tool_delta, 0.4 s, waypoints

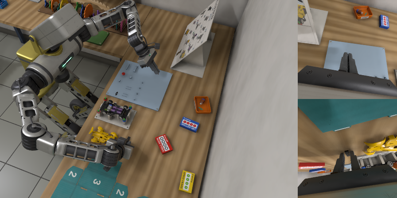R -51 1016 470, 23 75 62, -94 0 34, 18. L 93 959 862, 57 78 -27, -42 -1 -91, 2. Base. Camera 1034, 4 82 58, 100 -5 0

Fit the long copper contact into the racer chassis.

R500500500 L496592481462496542498 B500500500
